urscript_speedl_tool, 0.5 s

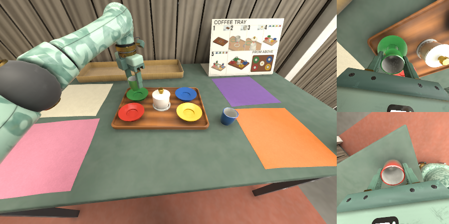R 682 321 185, 0 100 -1, -14 -1 -99, 53. L -146 266 436, 2 100 0, 78 -1 -63, 53. Base. Head -6 46. Camera 353, 0 72 70, 100 0 0

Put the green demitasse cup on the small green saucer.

speedl(in_tool([0.000, 0.000, 0.000, 0.00, 0.00, 0.00]), a=5) # right
rq_move(143) # right
speedl(in_tool([0.000, 0.000, 0.014, 0.00, 0.00, 0.00]), a=5) # left
rq_move(143) # left
set_base([0.000, 0.000, 0.000])
set_head([0.00, 0.00])
